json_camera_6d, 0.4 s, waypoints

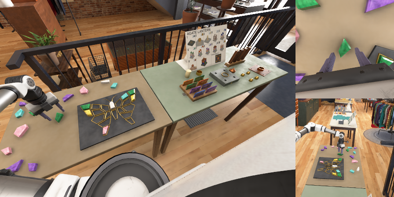R -513 86 623, 0 65 76, 58 -62 53, 62. Base. Camera 575, 0 -65 -76
{"arm": {"position": [-0.513, 0.086, 0.623], "rotation": [-0.811, -0.443, 0.381, 0.585, -0.618, 0.526], "gripper": 0.062}, "base": [0.000, 0.000, 0.000]}

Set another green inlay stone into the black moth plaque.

{"arm": {"position": [-0.510, 0.102, 0.640], "rotation": [-0.811, -0.444, 0.381, 0.585, -0.617, 0.526], "gripper": 0.062}, "base": [0.000, 0.000, 0.000]}
